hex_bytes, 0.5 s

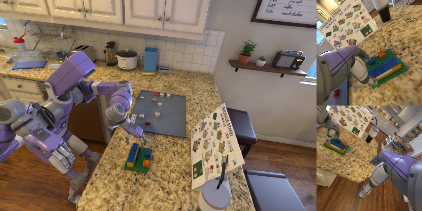R -336 537 383, 0 100 0, 96 0 -28, 96, tips 15 -12 123, 21 106 124, 4 106 125, -13 107 122. L -73 697 594, 0 100 0, -99 0 15, 67, tips 15 -6 125, 24 -88 126, 6 -87 125, -10 -40 66. Base. Camera 782, 5 58 81, 100 -8 0

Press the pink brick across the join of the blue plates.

8008008008008008000008008008008008008008008008008008008002127F68077F87F781E9357FF7937FB7FF8777FA8008777FB800800800800800800
